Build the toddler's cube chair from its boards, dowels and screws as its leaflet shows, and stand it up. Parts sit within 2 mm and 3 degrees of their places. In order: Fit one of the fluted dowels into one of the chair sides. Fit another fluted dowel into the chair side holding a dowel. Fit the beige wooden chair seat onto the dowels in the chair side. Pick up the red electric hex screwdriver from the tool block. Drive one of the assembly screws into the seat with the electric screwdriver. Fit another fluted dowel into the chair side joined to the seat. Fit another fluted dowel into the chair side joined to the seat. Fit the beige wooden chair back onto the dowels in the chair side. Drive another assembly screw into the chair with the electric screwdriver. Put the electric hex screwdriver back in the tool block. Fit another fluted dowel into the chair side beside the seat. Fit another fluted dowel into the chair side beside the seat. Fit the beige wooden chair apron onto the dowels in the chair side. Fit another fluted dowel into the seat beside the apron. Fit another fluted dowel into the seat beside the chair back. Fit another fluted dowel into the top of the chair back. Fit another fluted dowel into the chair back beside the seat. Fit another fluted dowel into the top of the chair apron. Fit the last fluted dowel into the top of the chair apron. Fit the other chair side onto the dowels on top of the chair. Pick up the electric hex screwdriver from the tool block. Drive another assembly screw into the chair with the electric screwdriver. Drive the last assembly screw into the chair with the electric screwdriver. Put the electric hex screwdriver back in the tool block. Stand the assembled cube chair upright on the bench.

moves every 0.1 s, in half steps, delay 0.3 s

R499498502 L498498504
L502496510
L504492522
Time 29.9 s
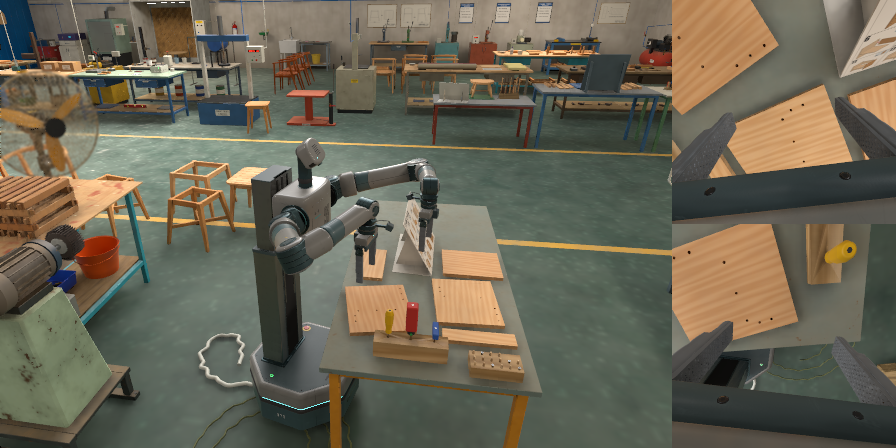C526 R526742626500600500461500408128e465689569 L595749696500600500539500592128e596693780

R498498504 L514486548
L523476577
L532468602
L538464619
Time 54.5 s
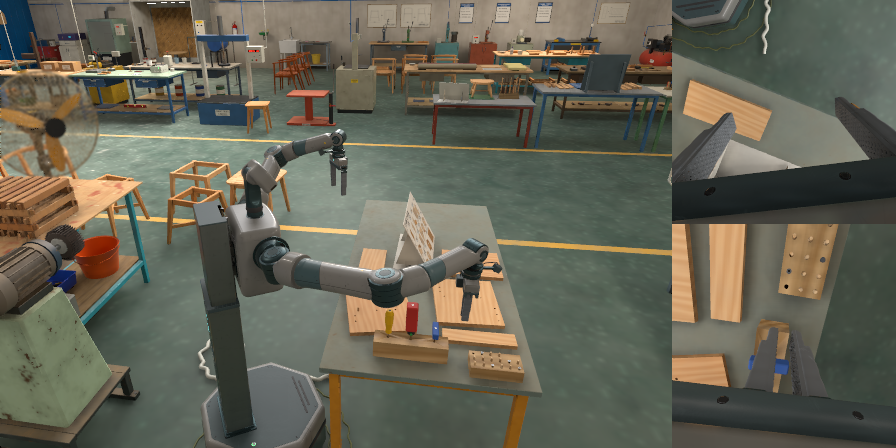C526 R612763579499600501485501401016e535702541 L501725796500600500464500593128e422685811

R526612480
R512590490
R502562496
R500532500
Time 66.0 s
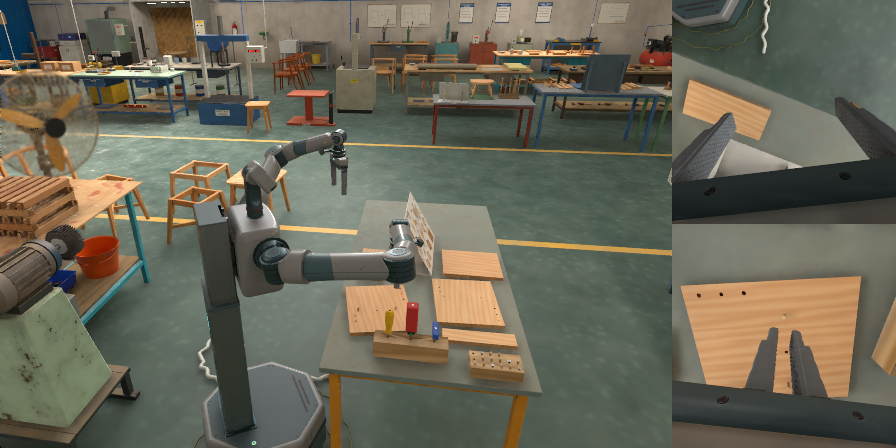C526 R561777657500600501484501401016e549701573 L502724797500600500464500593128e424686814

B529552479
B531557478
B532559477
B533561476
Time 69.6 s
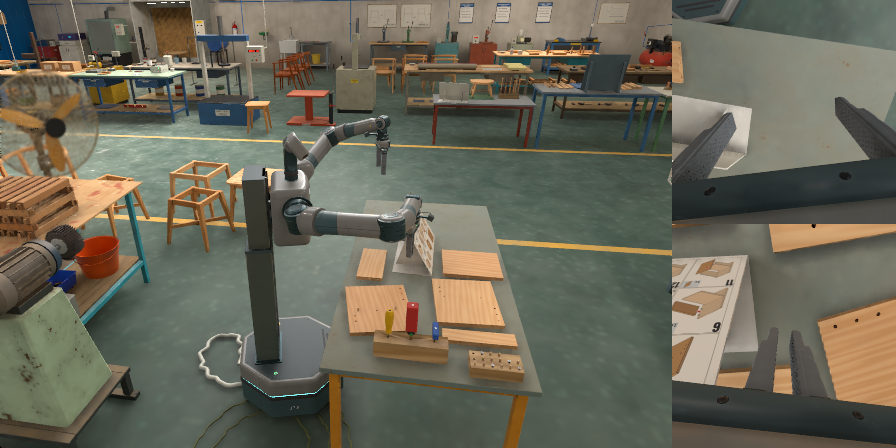C526 R583777720500600500460500408016e550701642 L561725871500600500489500599128e489686906

B504507497
B504507497
B503506498
B502506498
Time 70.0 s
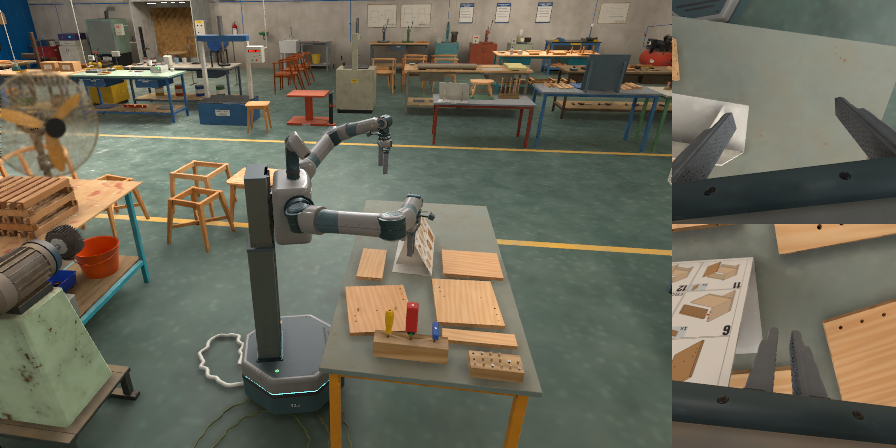C526 R584778722500600500459500409016e551701644 L564725873500600500490500599128e492686909

B502505498
B502504498
hold
B501501500
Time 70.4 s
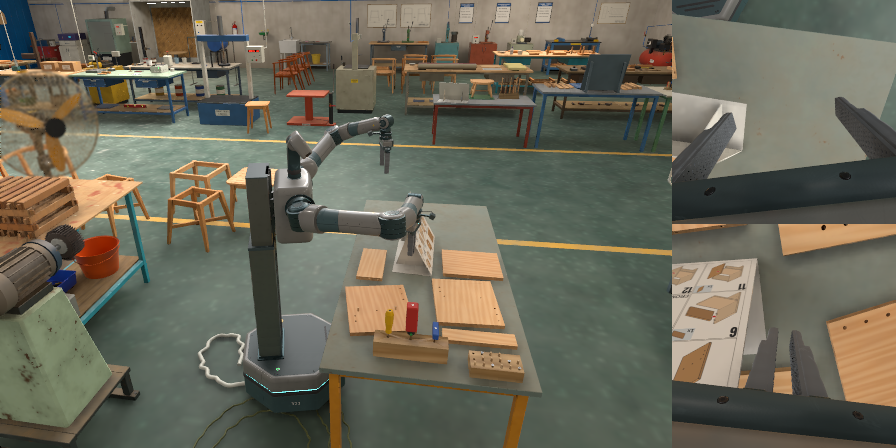C526 R585778724500600500458500409016e551701646 L566725875500600500491500600128e494686911

hold
hold
B500501499
hold
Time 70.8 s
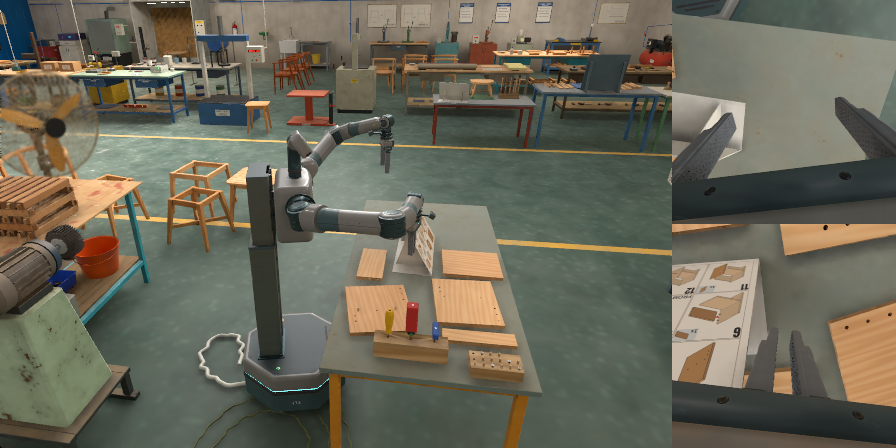C526 R586778725500600500458500409016e551701647 L567725876500600500491500600128e495686912

B501501500
B501501500
B501502499
B501502499
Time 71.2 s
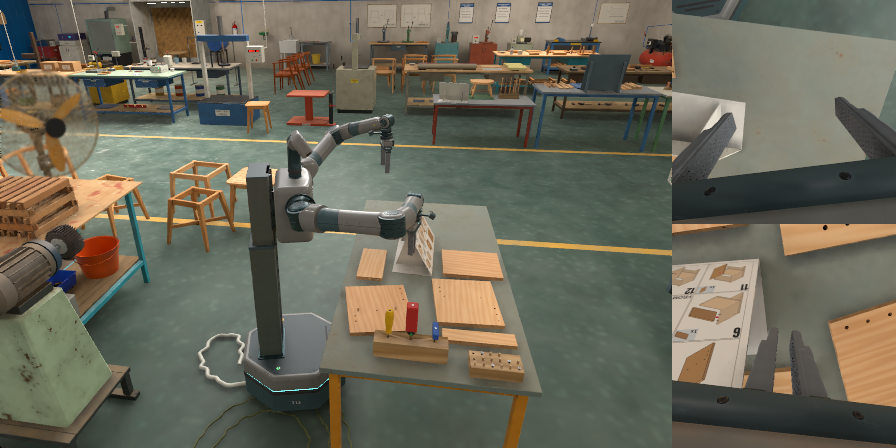C526 R586777725500600500458500409016e551701647 L567725876500600500491500600128e496686912

B502503499
B502503499
B501503499
B501503499
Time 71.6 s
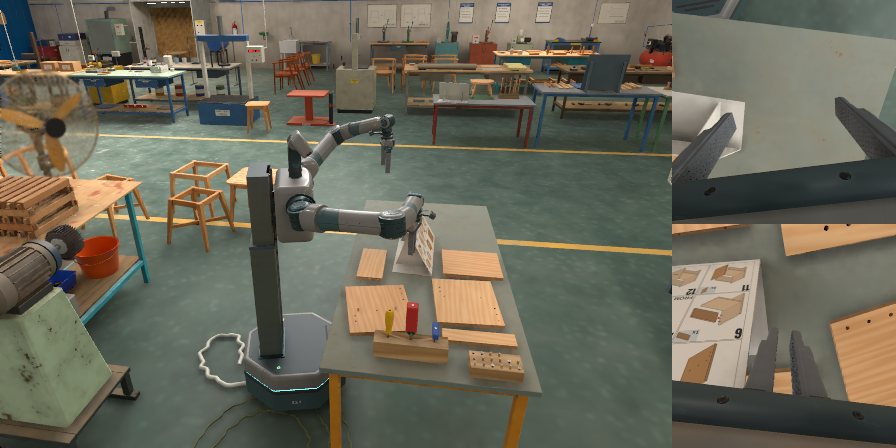C526 R586778725500600500458500409016e551701648 L568725876500600500491500600128e496686913

B502503499
B502504498
B502504498
B502504498
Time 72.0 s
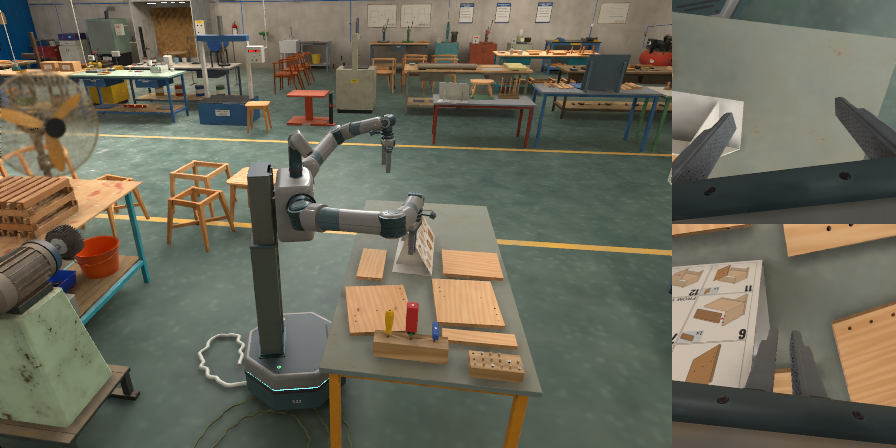C526 R586778726500600500458500409016e551701649 L569725877500600500492500600128e497686914

B502504499
B502505499
B503505498
B503504498
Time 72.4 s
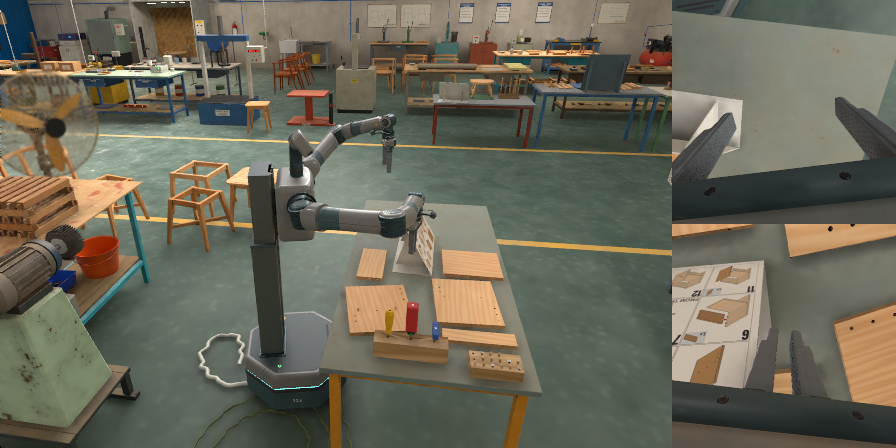C526 R587778727500600500457500410016e551701650 L570725878500600500492500600128e499686915

B503504498
B502505498
B502505498
B503505498
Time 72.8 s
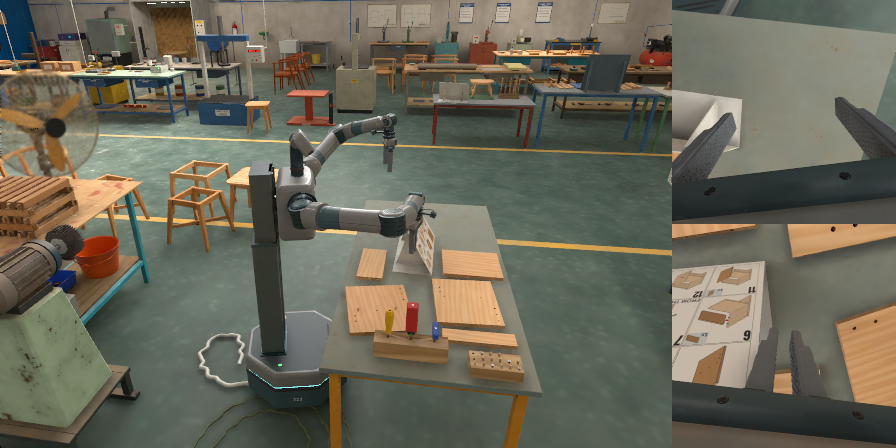C526 R588777728500600500457500410016e552701651 L571725880500600500493500600128e501686917

B503505498
B503505498
B502505498
B502505498
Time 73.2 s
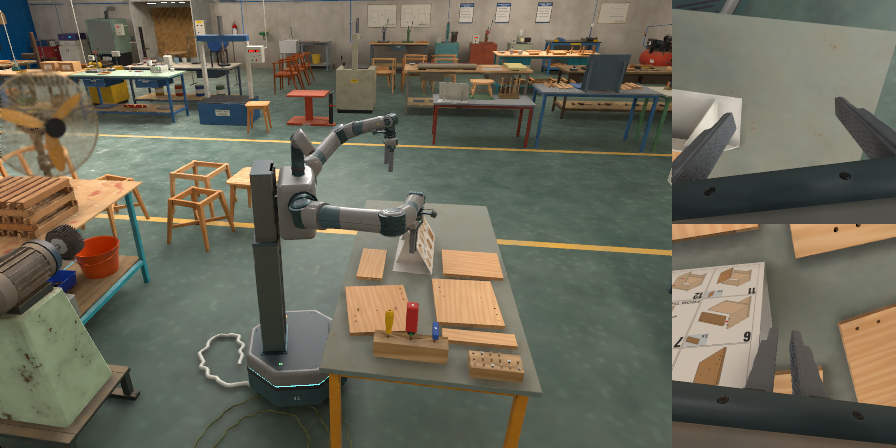C526 R588777729500600500456500410016e552701652 L573725881500600500493500600128e502686919

B502505498
B503505499
B503505498
B503504498
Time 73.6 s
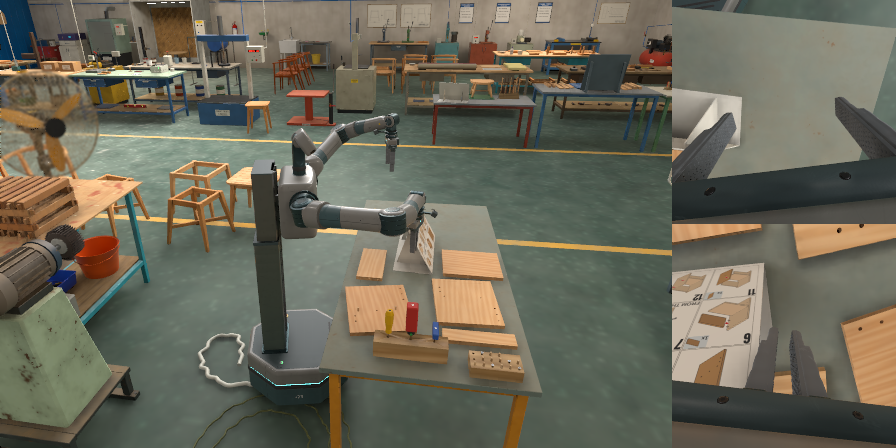C526 R589778731500600500456500410016e552701654 L575725882500600500494500600128e504686921

B502504498
B502504499
B502504499
B502503499
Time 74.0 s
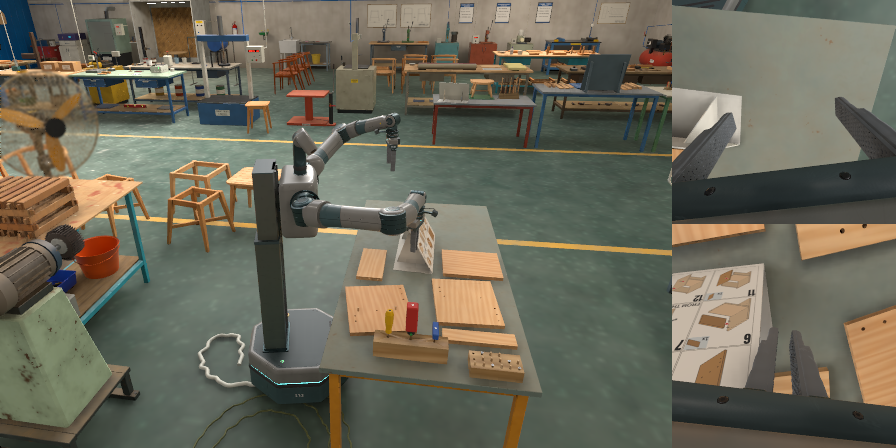C526 R590778732500600500455500411016e553701655 L576725884500600500494500600128e506686922

B502503498
B501503498
B501503499
B501503499
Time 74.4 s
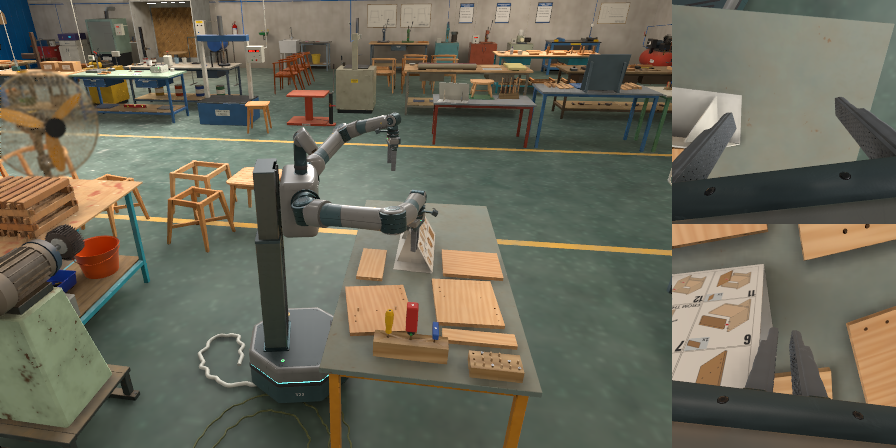C526 R590777733500600500455500411016e553701657 L577725885500600500495500600128e507686924

B502503499
hold
B501501500
hold
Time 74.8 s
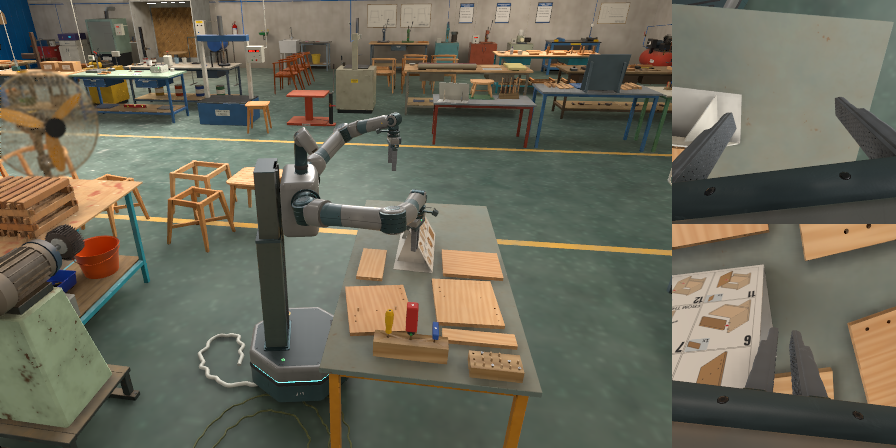C526 R591777734500600500454500411016e553701658 L578725886500600500495500600128e508686925

B500501499
hold
hold
B501501500
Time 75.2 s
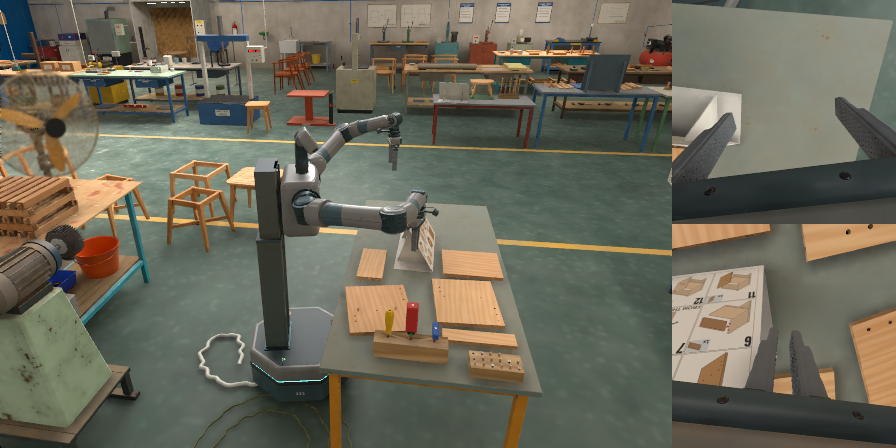C526 R591778734500600500454500411016e553701658 L579725886500600500495500600128e509686925

B501502500
B502503499
B502504499
B503505498
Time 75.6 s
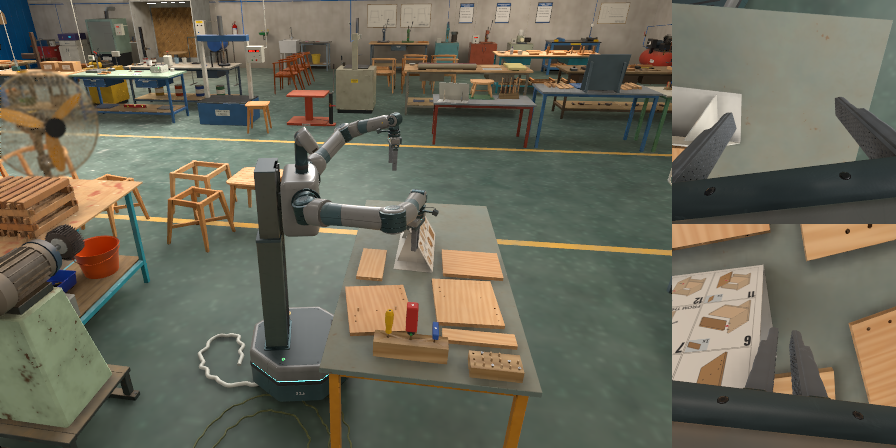C526 R591777734500600500454500411016e553701658 L579725886500600500495500600128e509686926

B503506497
B504507497
B504508497
B505509497
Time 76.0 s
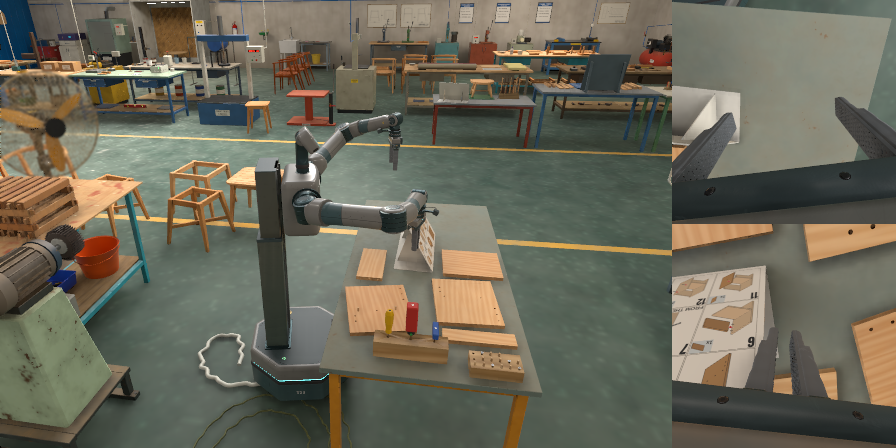C526 R592778736500600500454500411016e554701660 L580725887500600500496500600128e511686927

B505509496
B505509496
B505509496
B505510497
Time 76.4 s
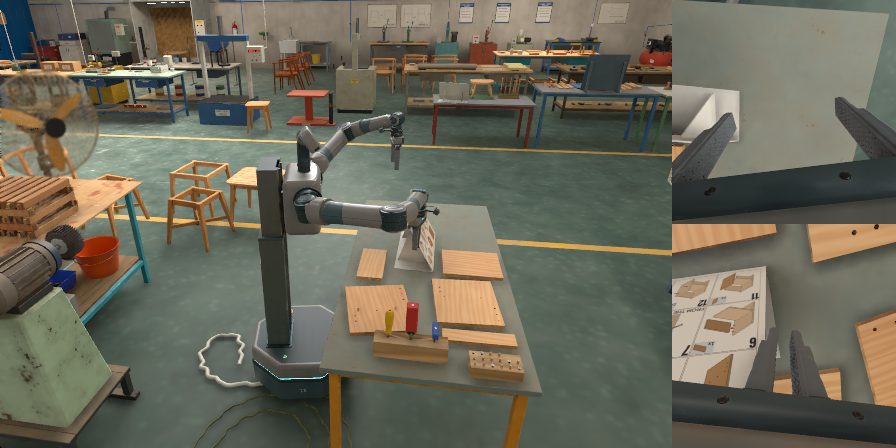C526 R593777737500600500453500412016e554701662 L583725889500600500497500600128e514686930

B504509497
B504509497
B504508497
B504507497
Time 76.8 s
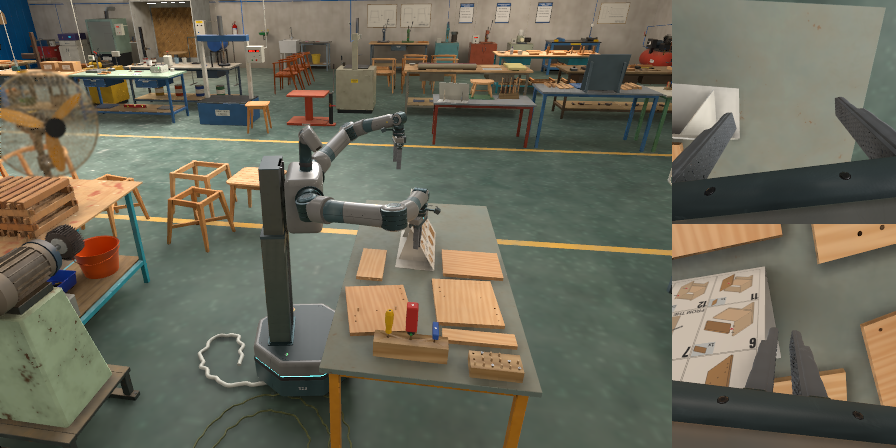C526 R595778740500600500452500412016e555701665 L586725892500600500498500600128e517686933

B504506497
B503506498
B502504498
B501503499
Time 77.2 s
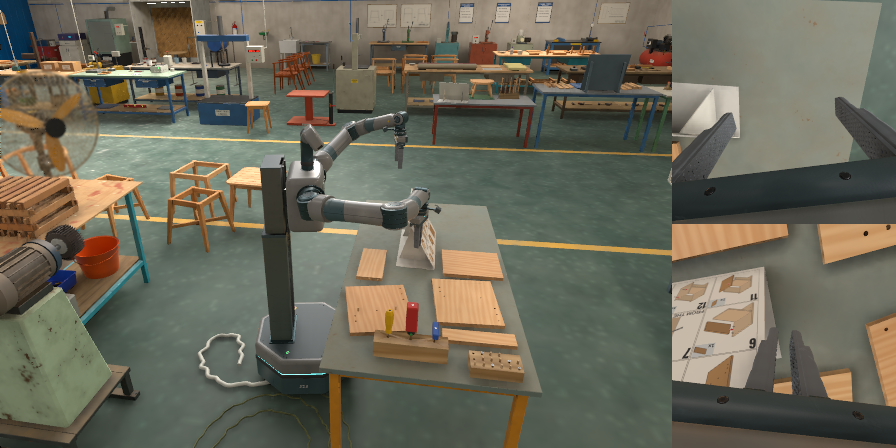C526 R596777742500600500451500413016e555701667 L589725894500600500499500600128e520686936

hold
hold
B501501499
B502503499
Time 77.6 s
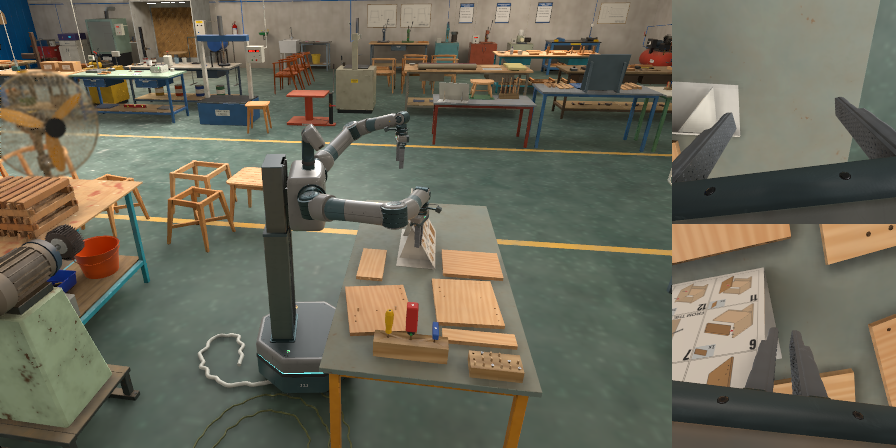C526 R596777743500600500451500413016e556701668 L590725895500600500499500600128e522686937

B502504498
B503505498
B504506497
B504508497
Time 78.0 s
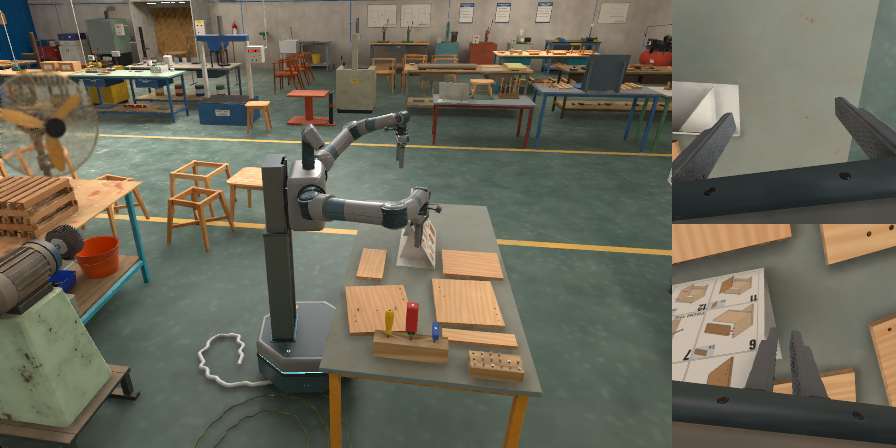C526 R597777743500600500451500413016e556701669 L591725895500600500499500600128e523686938

B504509497
B505509497
B505509496
B505509496
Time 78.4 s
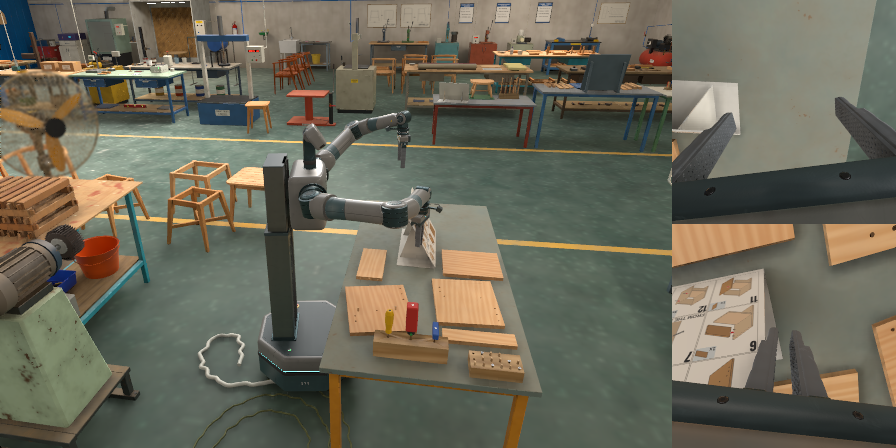C526 R598778745500600500450500413016e556701671 L593725897500600500500500600128e525686940

B505509496
B504509497
B504508497
B504507497
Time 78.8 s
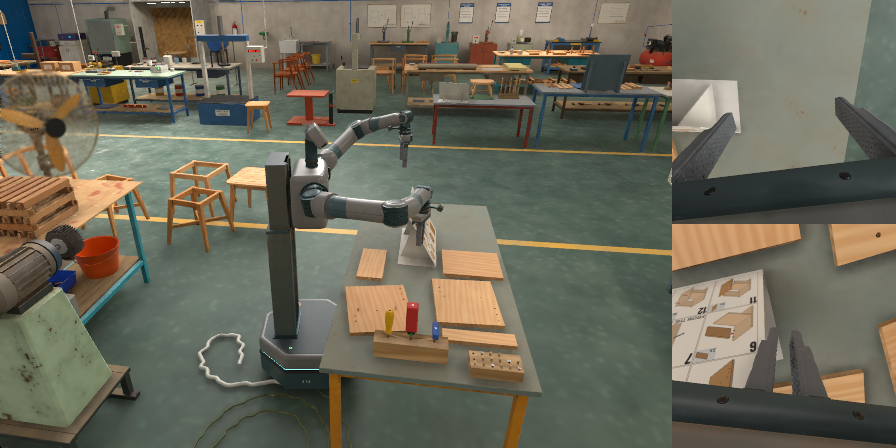C526 R599778747500600500449500414016e557701674 L596725900500600500501500600128e529686943

B504506497
B503506498
B502504499
B501503499
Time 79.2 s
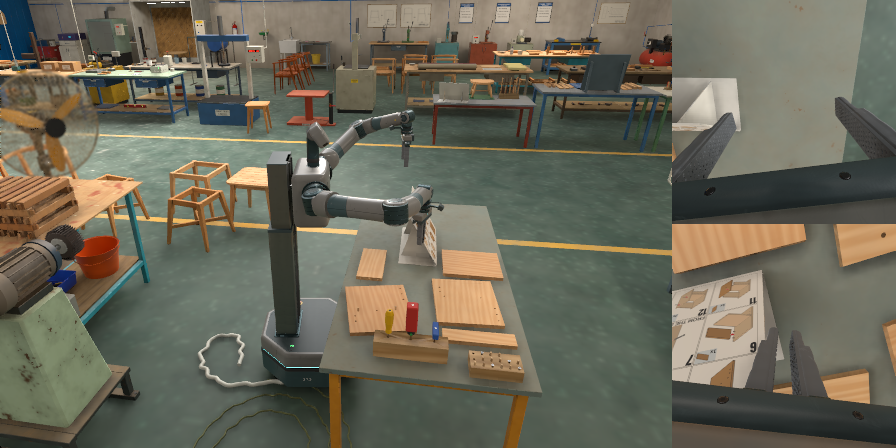C526 R601777750500600500448500414016e558701676 L599725902500600500502500600128e532686946

hold
hold
B501501500
B502503499
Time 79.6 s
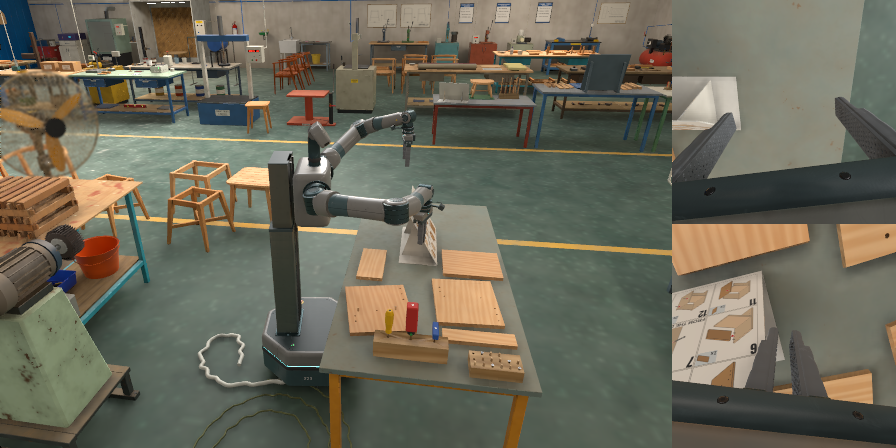C526 R602777751500600500448500415016e558701677 L601725903500600500503500600128e534686947

B503505498
B503506497
B504507497
B504508497
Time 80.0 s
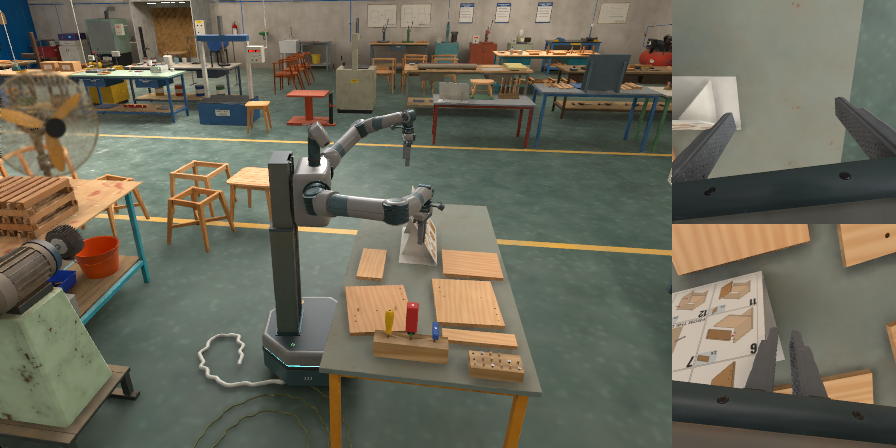C526 R602777751500600500448500415016e558701678 L601725903500600500503500600128e534686948

B504509497
B504509496
B505509496
B505509497
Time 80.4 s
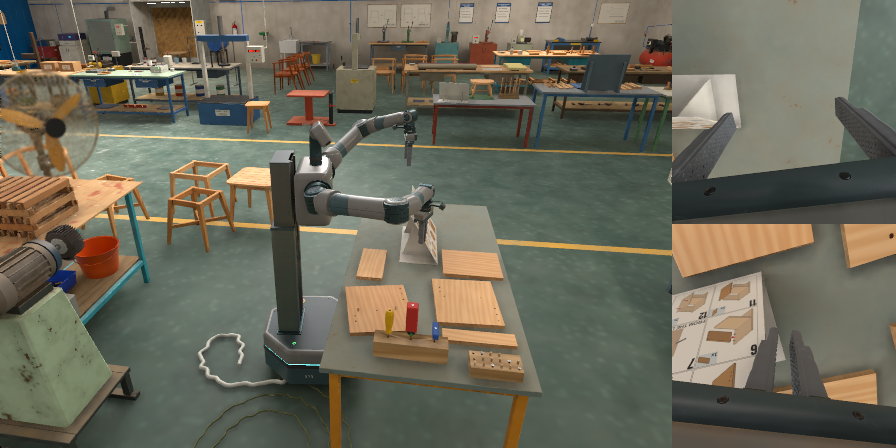C526 R603778753500600500447500415016e559701680 L604725905500600500504500600128e537686950

B505509497
B505509496
B504508497
B504507497
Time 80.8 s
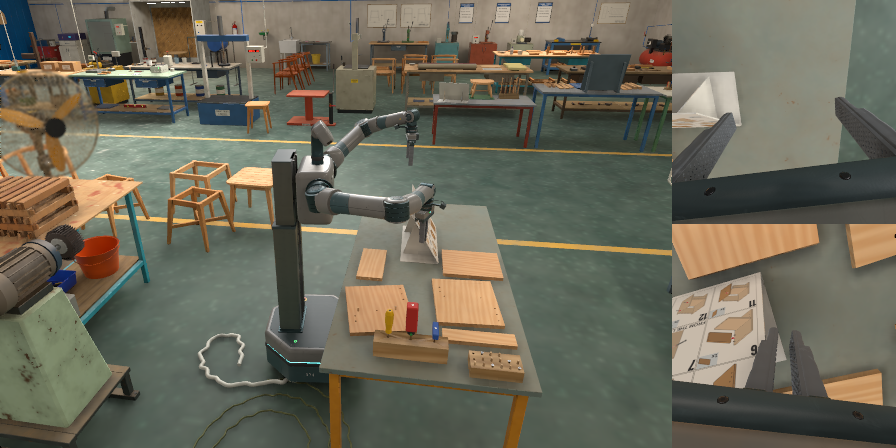C526 R604778755500600500446500416016e560701683 L607725907500600500505500600128e541686953

B503506498
B502505498
B501503499
hold
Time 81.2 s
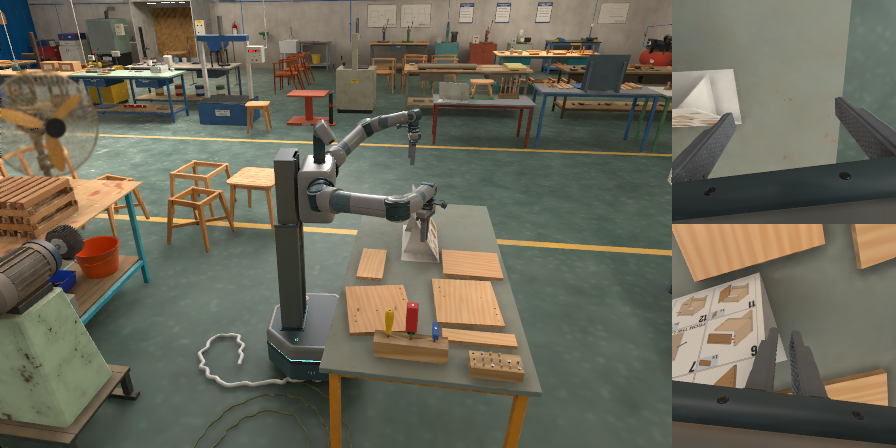C526 R606777757500600500445500416016e560701685 L610725909500600500506500600128e544686956

hold
B501501499
B502503499
B503504498
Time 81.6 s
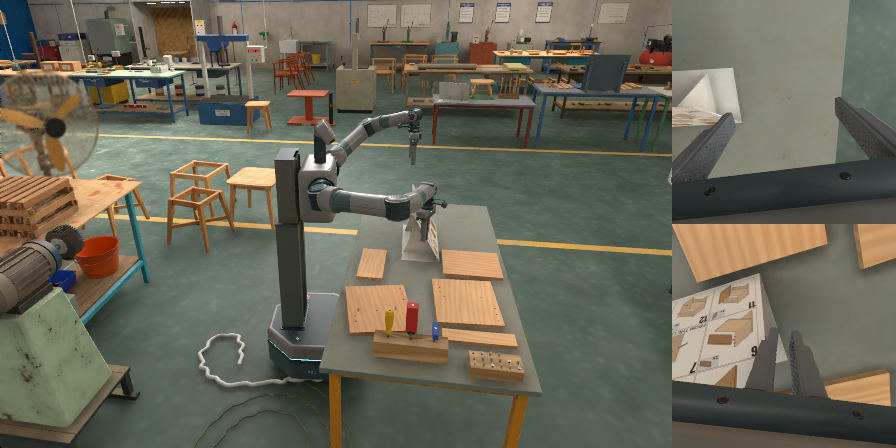C526 R606777758500600500445500417016e561701686 L611725910500600500506500600128e545686957

B503505498
B503507498
B504508497
B504508496
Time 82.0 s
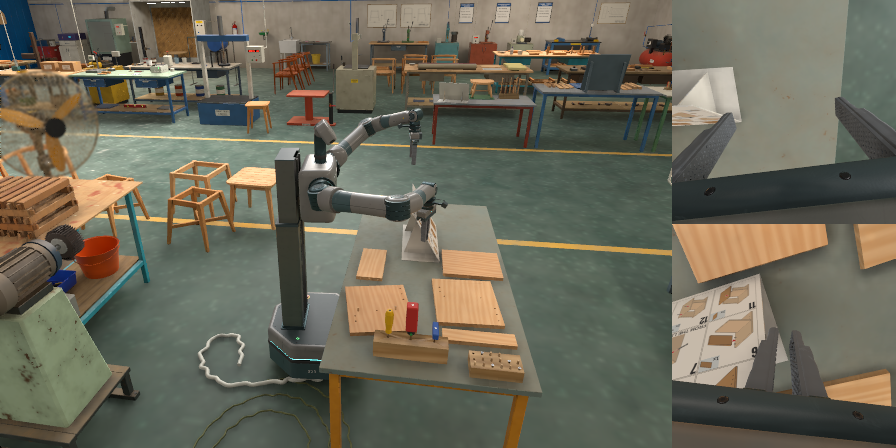C526 R607778758500600500445500417016e561701687 L612725910500600500506500600128e547686957

B505509497
B505509497
B505509496
B505509496
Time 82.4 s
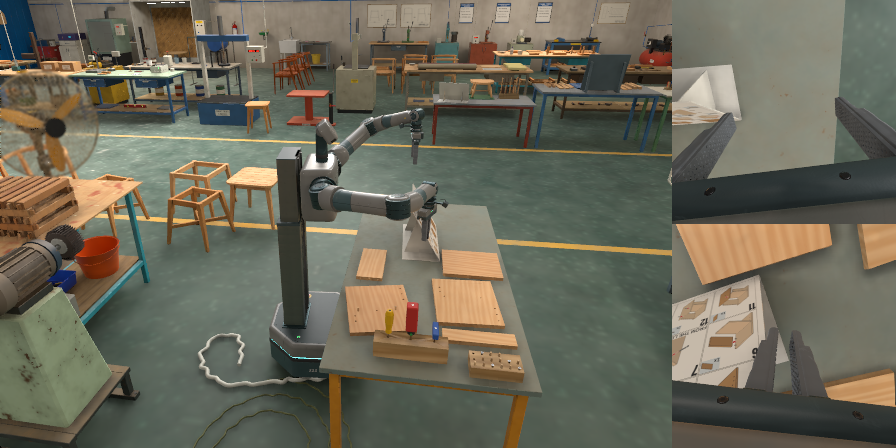C526 R608777760500600500444500417016e562701689 L614725912500600500507500600128e550686959

B505509497
B504508497
B503507497
B503507497
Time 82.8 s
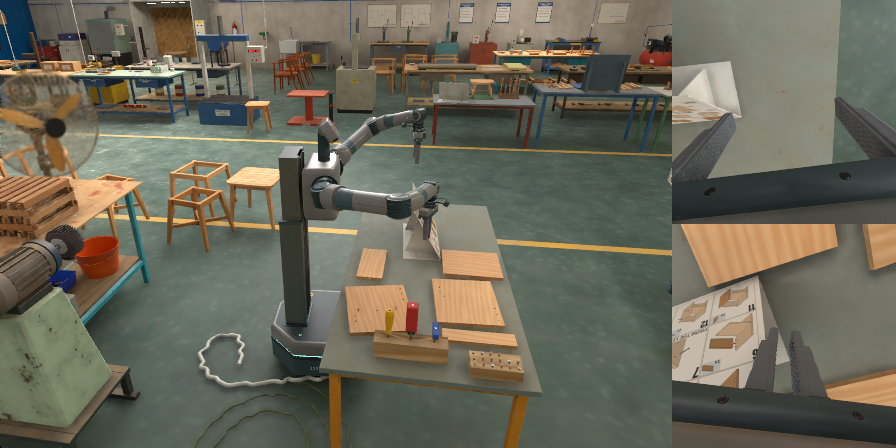C526 R610778762500600500443500418016e563701692 L618725914500600500508500600128e553686962

B503506498
B502504499
hold
B501501499
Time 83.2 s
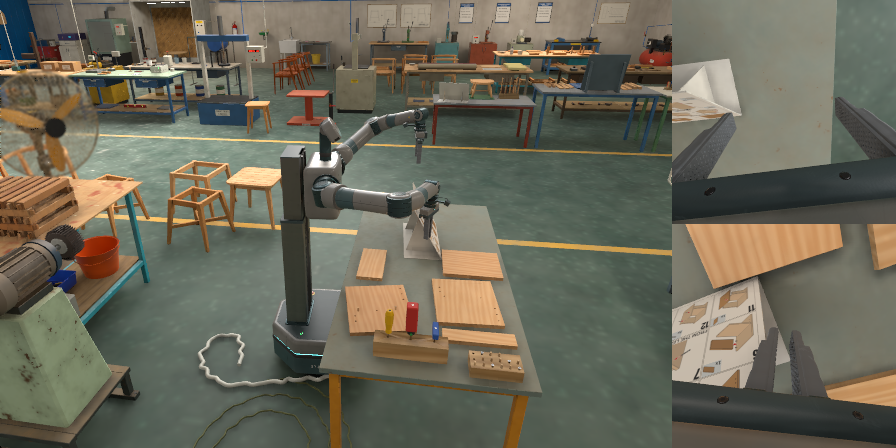C526 R611777764500600500442500418016e563701694 L620725916500600500509500600128e556686965

hold
B501502499
B502503499
B503505498
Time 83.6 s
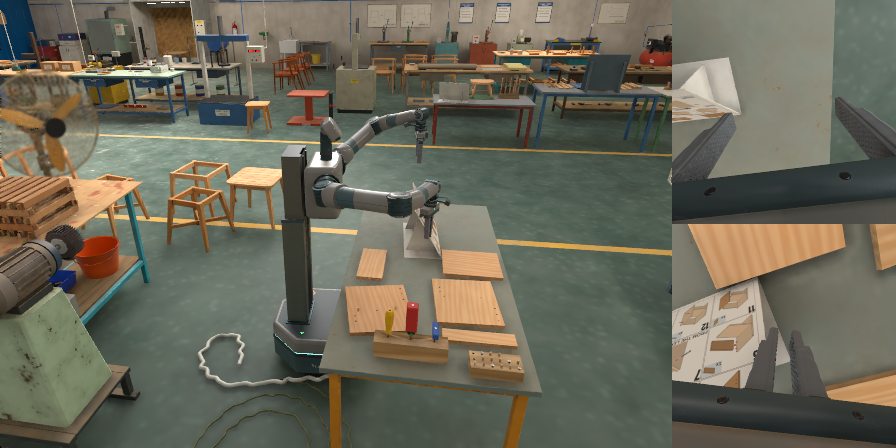C526 R612777765500600500442500418016e564701695 L621725917500600500509500600128e558686966

B503506498
B503507497
B504508497
B505509497
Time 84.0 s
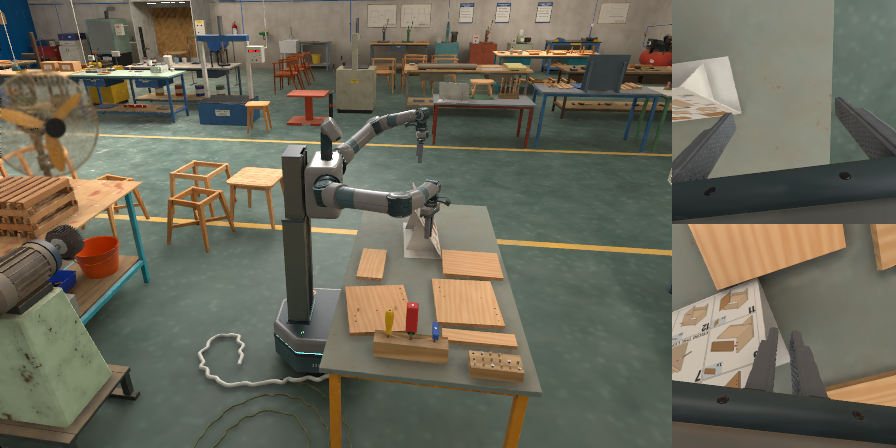C526 R613777765500600500442500419016e564701695 L622725917500600500510500600128e559686966

B505509497
B505509496
B505509496
B505509496
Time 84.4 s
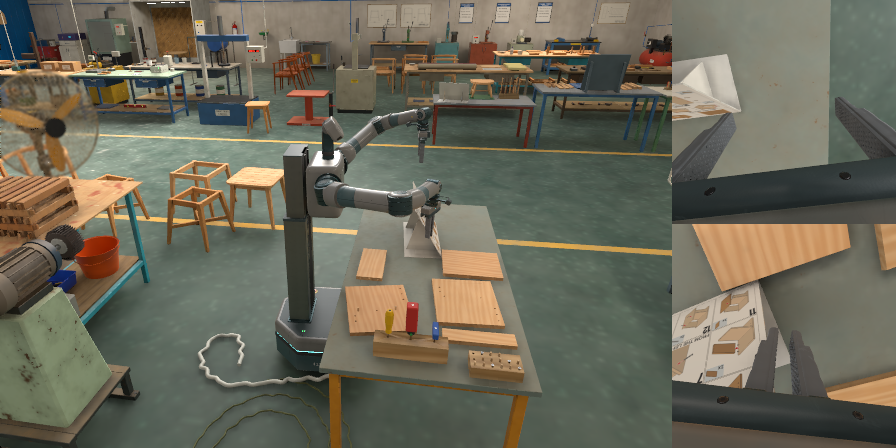C526 R614777767500600500441500419016e565701698 L625725919500600500511500599128e562686969

B504509497
B504508497
B504507497
B503506497
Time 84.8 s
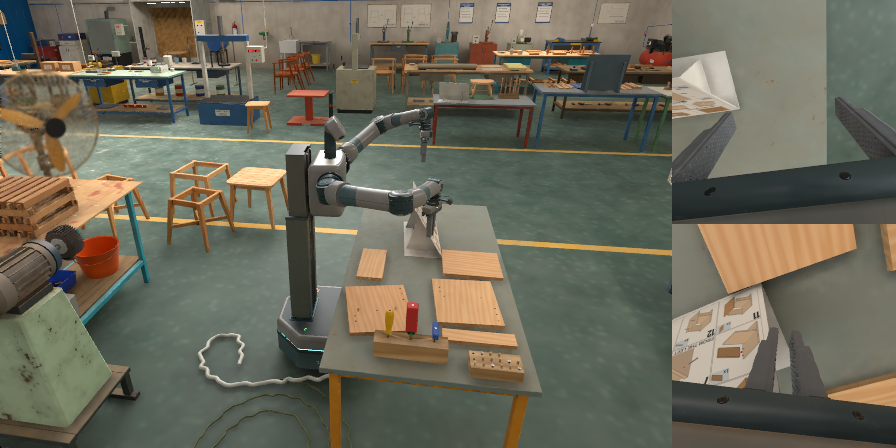C526 R616778769500600500440500420016e566701700 L629725921500600500512500599128e566686971

B502505498
B502503499
B502502499
B502503499
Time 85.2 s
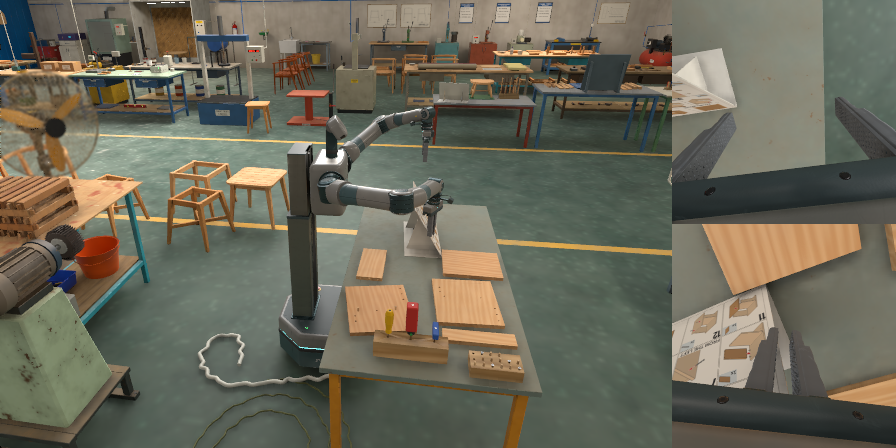C526 R617778771500600500440500420016e567701703 L632725923500600500513500599128e569686974

B505511496
B512522491
B516529488
B514526490
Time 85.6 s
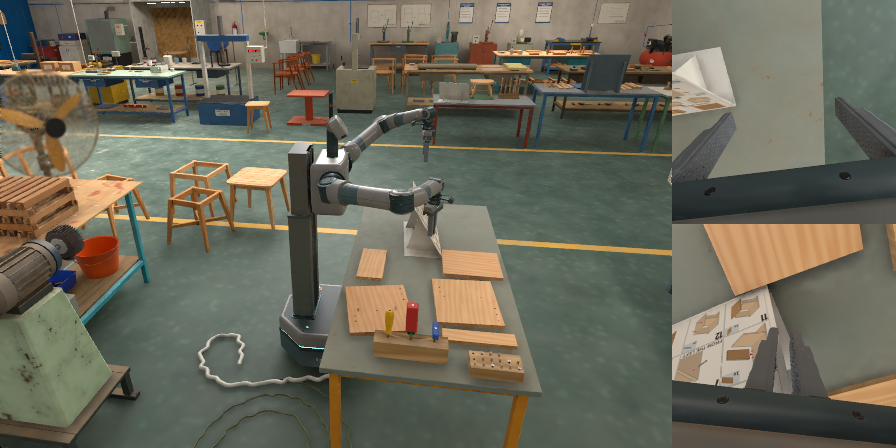C526 R618778772500600500439500421016e567701703 L633725923500600500513500599128e571686974

hold
hold
hold
hold
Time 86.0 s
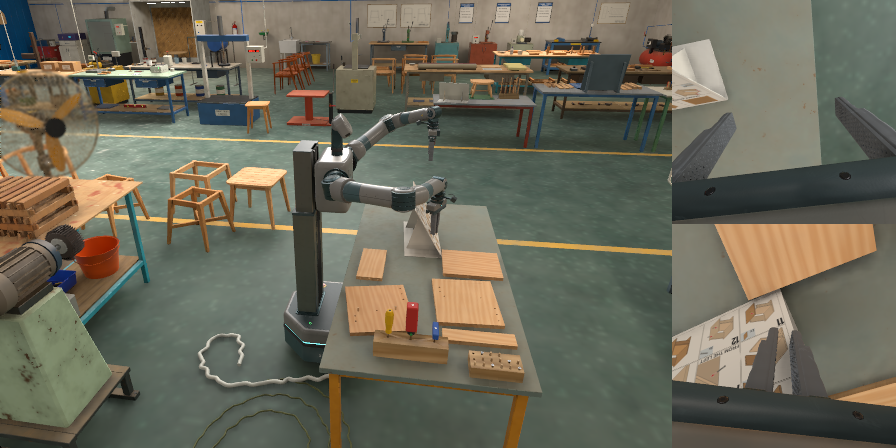C526 R623778778500600500437500422016e570701710 L643726929499600500516500599128e581686981

hold
hold
hold
hold
